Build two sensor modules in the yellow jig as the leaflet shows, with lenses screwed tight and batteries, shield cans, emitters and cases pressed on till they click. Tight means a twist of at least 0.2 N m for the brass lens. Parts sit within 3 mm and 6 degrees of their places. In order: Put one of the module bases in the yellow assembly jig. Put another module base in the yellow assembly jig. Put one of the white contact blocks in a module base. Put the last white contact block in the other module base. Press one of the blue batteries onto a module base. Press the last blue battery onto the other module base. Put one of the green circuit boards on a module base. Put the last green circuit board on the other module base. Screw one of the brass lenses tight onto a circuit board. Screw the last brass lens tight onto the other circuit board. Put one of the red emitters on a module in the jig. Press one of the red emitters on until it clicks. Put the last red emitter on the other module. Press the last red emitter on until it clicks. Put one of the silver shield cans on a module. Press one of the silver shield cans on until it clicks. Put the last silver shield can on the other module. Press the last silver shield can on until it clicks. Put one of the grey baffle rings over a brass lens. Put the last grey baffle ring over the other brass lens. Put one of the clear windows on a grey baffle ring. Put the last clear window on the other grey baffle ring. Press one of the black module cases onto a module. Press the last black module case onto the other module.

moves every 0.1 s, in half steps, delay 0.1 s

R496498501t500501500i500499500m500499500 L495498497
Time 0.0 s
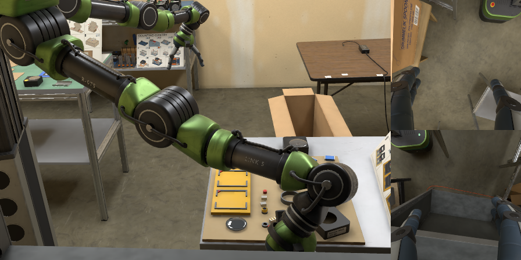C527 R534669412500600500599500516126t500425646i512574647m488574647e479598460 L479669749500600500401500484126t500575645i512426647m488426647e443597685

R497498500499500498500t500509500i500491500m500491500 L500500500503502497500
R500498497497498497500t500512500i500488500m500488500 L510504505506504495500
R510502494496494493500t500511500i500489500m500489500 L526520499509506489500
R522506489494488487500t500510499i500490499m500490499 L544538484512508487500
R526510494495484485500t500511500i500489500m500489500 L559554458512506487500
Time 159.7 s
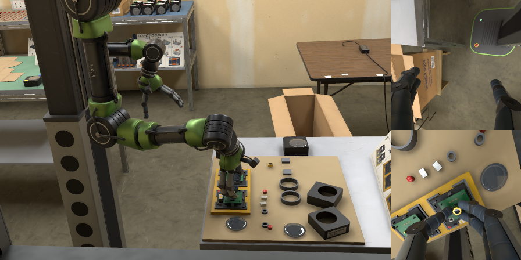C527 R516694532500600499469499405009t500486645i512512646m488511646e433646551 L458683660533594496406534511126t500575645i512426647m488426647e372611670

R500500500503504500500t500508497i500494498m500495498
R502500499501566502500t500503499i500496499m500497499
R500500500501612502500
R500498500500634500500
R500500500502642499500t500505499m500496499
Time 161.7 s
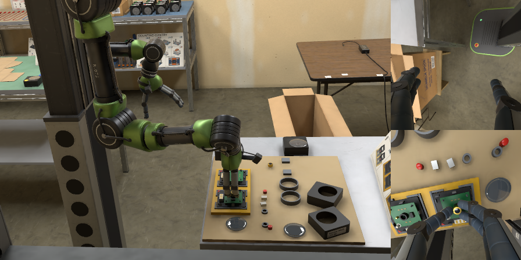C527 R516693532501600500486500401008t500487645i512512647m488512646e435646551 L458683660533594496406534511126t500575645i512426647m488426647e372611670

R500500500501606502500
R500498500501632502500
R500498500502642499500t500505498i500497498m500496498
R502498499500644497500t500506498i500496498m500495498
R502500499500644497500
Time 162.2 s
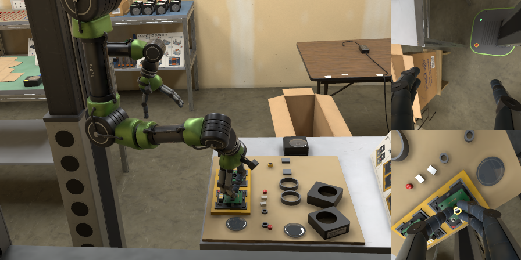C527 R516694532499600500424499435005t500488644i512511646m488511646e424646556 L458683660533594496406534511126t500575645i512426647m488426647e372611670

R502500499500642497500
R502498499499594496500t500503499i500498499m500498499
R501498502499510496500t500500499i500501500m500501500
R500498500497432497500t500498500i500502500m500502500
R500498503499384498500t500498500i500502500m500502500
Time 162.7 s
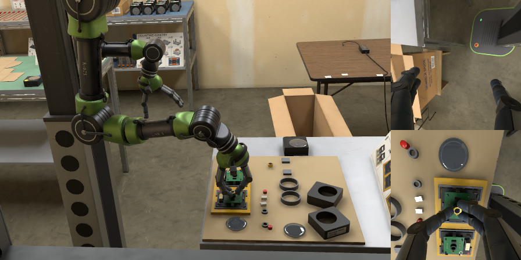C527 R516694532500600500400500494006t500488644i512511646m488511646e417645557 L458683660533594496406534511126t500575645i512426647m488426647e372611670

R501498502499364498500
R501498502502358499500
R501498502502354499500t500499500
R501498502502354499500t500502499i500498499m500498499
R501498502503378500500t500505498i500496498m500495498
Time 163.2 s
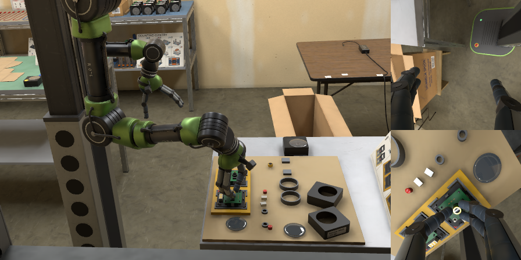C527 R516694532500600499439499421010t500485644i512513646m488513646e427646554 L458683660533594496406534511126t500575645i512426647m488426647e372611670

R500498500503420500500t500501501i500499501m500498501
R500498500501484502500t500497501i500502501m500502501
R500498500501550502500t500500501i500500501m500501500
R500500500501600502500t500504498i500497498m500497498
R500498500500628500500t500504499i500497499m500497499
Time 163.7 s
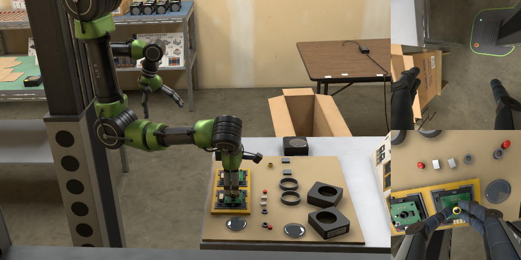C527 R516693532500600500471500404010t500486645i512513646m488512646e432646552 L459683660533594496406534511126t500575645i512426647m488426647e372611670

R500498500500640500500
R500498500500644497500
R500498500500646497500t500503499m500497499
R500500497500646497500t500504499i500498500m500496499
R502498499499622496500t500505498i500497499
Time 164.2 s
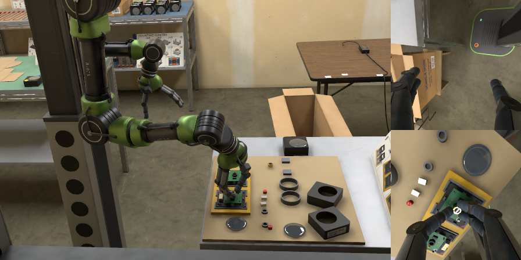C527 R516693532499600500409499458007t500487644i512511645m488511646e421646556 L458683660533594496406534511126t500575645i512426647m488426647e372611670

R504498499499580496500t500506498m500496499
hold
Rt500505498
R500500500499504498500t500503499
hold
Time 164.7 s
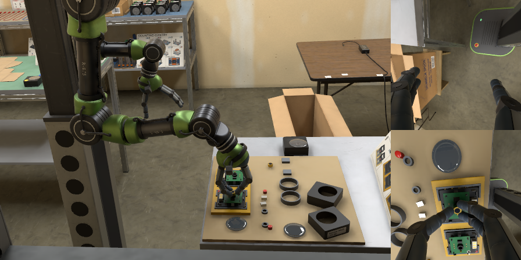C527 R516693532500600500401500511005t500488644i512511646m488511646e416645556 L458683660534594496406534511126t500575645i512426647m488426647e372611670

hold
Ri500498500
R500500500500476500500t500502500i500499500m500498500
R498500501498434501500t500501500i500500499m500501500
R498500501498396501500t500499500i500501500m500502500
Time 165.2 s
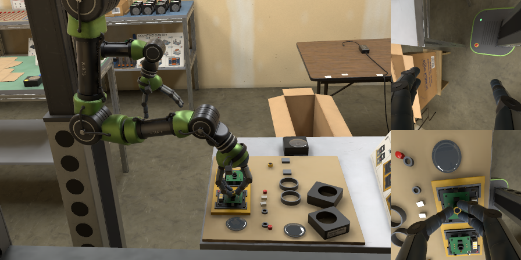C527 R516693532500600500400500506006t500487645i512511646m488511646e417645557 L458683660533594496406534511126t500575645i512426647m488426647e372611670

R500500503500370500500t500498500i500502500
R501498502502360499500t500499499m500502500
R501498502502356499500
R501496502502354499500t500501500
R501498502502354499500t500503499i500498499m500497499
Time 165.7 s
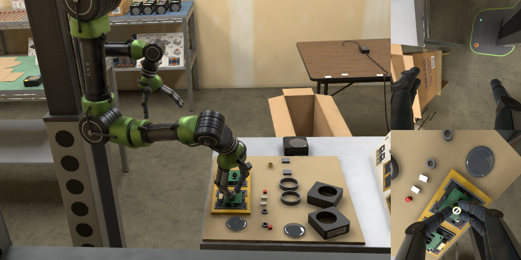C527 R516694532500600499431499427010t500485644i512513646m488513646e427646554 L458683660533594496406534511126t500575645i512426647m488426647e372611670

R501498502502378499500t500506498i500495498m500495498
R500498500503420500500t500501501i500498501m500498501
R500498500501484502500t500499501i500501501m500501501
R500498500501550502500t500502500i500499500m500499500
R500500500501600502500t500506497i500496498m500496498
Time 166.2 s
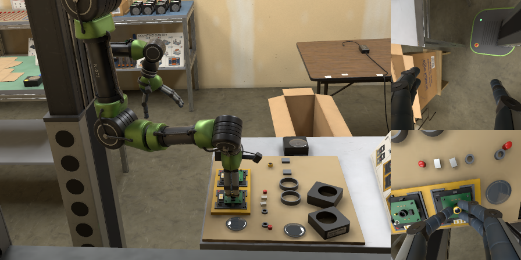C527 R516693532501600500485500401008t500487645i512512646m488512646e435646551 L459683660533594496406534511126t500575645i512426647m488426647e372611670

R500500500500630500500t500505497i500497498m500496498
R502500499500640500500t500505498i500497499m500496498
R502498499500644497500i500497499m500496498
R502498499500646497500t500505498i500496499
R500498497500646497500m500496499
